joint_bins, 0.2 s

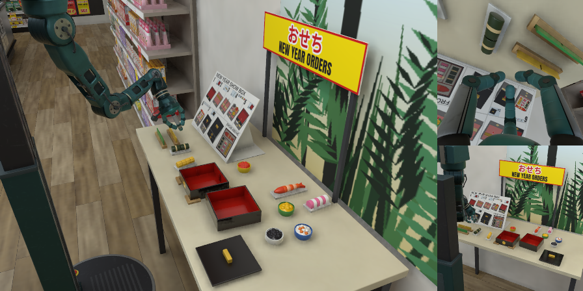R joints -30 19 85 -42 -107 -58, 512 141 98, 37 3 -93, 10 99 7, 22, tips 0 -19 152, 17 10 152, -17 10 153. Torso joints 813. Base. Camera 23 -1230 810, 39 78 -49, 89 -46 -2

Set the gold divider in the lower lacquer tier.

123 145 97 129 138 94 38 128 128 128 128 128 128 128 128 128 128 128 128 128
